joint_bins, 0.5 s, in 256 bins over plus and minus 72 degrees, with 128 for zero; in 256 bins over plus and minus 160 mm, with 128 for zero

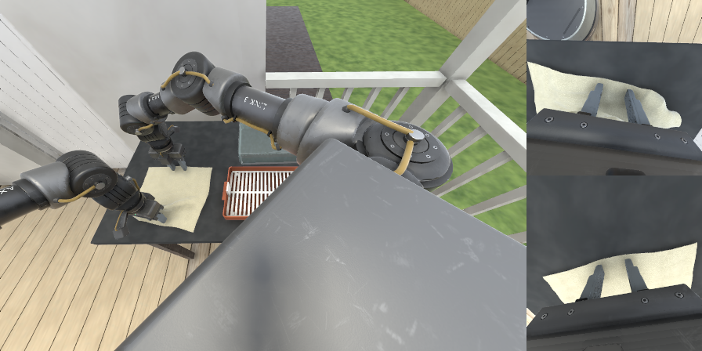R joints 89 0 -125 50 -61 21 14, 641 -121 18, -1 0 -100, -74 -67 0, 38. L joints 89 4 -113 86 -66 0 114, 509 53 18, 0 0 -100, 85 53 0, 40. Torso joints 733. Base. Camera 98 -51 615, 36 -39 -84, -73 -68 0

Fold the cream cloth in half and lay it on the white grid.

127 127 127 126 129 128 127 89 127 128 127 126 128 128 127 93 128 128 128 128
